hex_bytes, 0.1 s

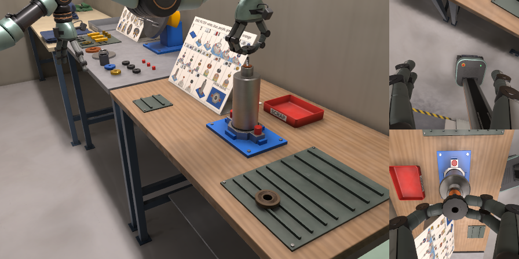R 143 282 963, 0 100 0, -85 0 -52, 30, tips 0 -24 129, 12 23 130, -12 23 130. L -446 370 1195, 0 100 0, 76 0 -64, 126, tips 0 75 145, 12 -74 147, -12 -74 147. Base. Camera 550, -1 48 88, 100 3 0

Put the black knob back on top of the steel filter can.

7FE7FF834800800800E1E800800800800800800800800800800800800800800800000800800800800800800800800800800800800
